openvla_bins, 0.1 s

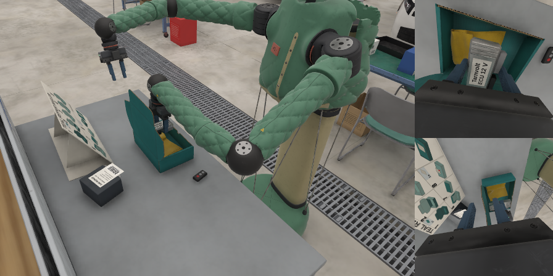R -398 -278 1333, 17 91 38, 80 -35 49, 39. L -208 -55 1330, -4 78 63, 61 51 -61, 68. Base. Camera 939, 4 -78 -63

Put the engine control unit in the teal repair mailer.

128 128 128 128 128 128 91 123 135 139 128 128 128 136 128 128 128
